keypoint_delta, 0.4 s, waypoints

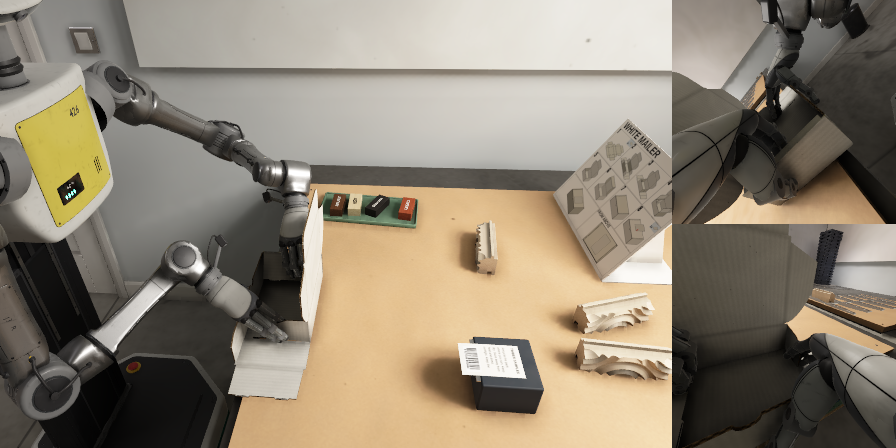R -172 788 784, 42 85 30, 67 -7 -74, 104, tips 8 -20 128, 27 117 132, 5 129 128, -7 120 128. L -110 765 931, 19 97 -18, 14 16 98, 38, tips 14 -23 134, 25 -79 135, 6 -77 135, -12 -75 131. Base. Camera 805, -1 56 83, 100 2 0

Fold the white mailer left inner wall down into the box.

R503508498493494507495506508t500500500i498502499m501491503r496494503 L501505501491497480497509538t500479496i499512498m500508498r500503500 B500500500
